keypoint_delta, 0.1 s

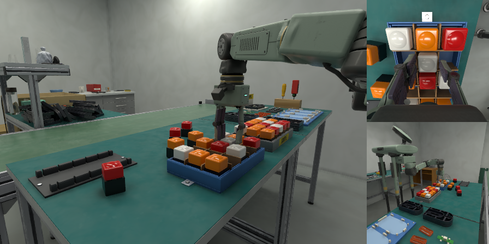R 134 165 583, 0 100 1, 75 0 -66, 48. Base. Camera 241, 0 21 98, 100 0 0

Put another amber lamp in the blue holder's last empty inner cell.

R497477504496500502503500496 B500500500
